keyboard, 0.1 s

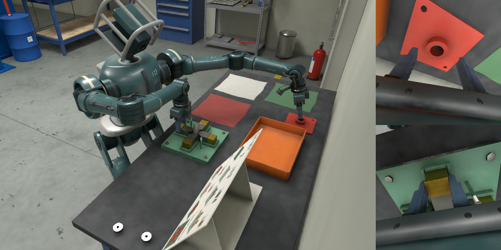R -35 763 1042, 0 100 0, 49 0 87, 36. L 538 750 1147, 25 97 -5, 23 -1 97, 70. Base. Camera 819, 0 58 81, 100 1 0

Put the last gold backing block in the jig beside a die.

R> f1 x34
